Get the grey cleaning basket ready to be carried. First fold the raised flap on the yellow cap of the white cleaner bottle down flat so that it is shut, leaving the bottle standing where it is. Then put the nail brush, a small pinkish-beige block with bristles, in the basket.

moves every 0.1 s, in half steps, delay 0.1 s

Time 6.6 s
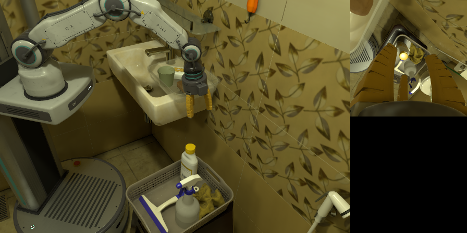C539 R522651461516599499599484500067e456559463

R475434544496464500500
R469456562496464502500
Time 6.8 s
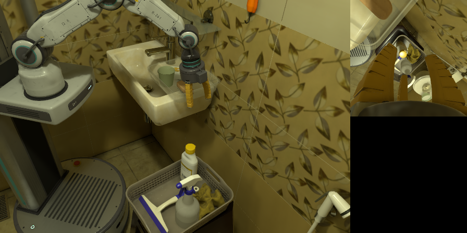C539 R520646465516599500598484510067e452553466

R465474580498464502500
R463486590498466500500
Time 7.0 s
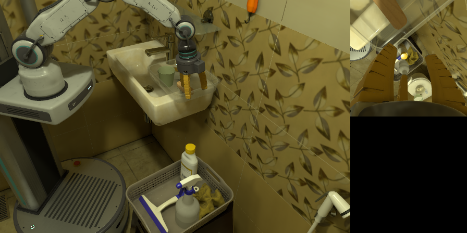C539 R515643476516599501595484527067e449549470

R463494592498466498500
R467498586498466498500
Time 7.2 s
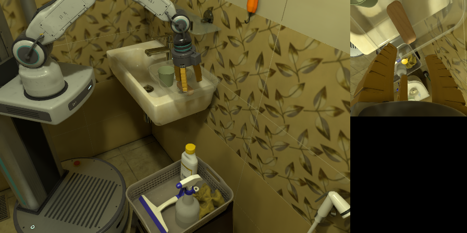C539 R512642483516599502592484536067e446547474

R473500572498470498500
R481502552498478498500
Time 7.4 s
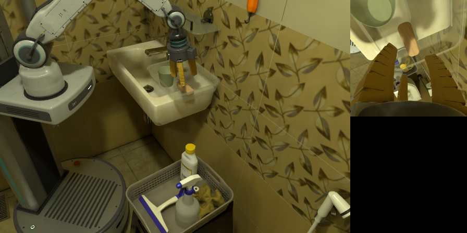C539 R509642492517598503587483547067e445546478

R490500528500488500500
R496500510
